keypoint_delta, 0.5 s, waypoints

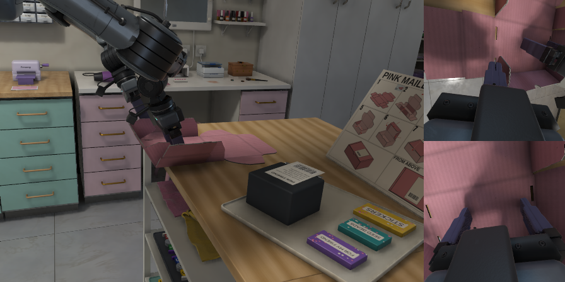R -76 397 1044, 32 94 13, 38 0 -93, 93. L -189 353 1176, 49 84 -25, 21 -39 -90, 0. Base. Camera 1276, 2 33 94, 100 -6 0

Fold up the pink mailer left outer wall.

R497510499498502504501501495 L403523485540482540539479552 B500500500
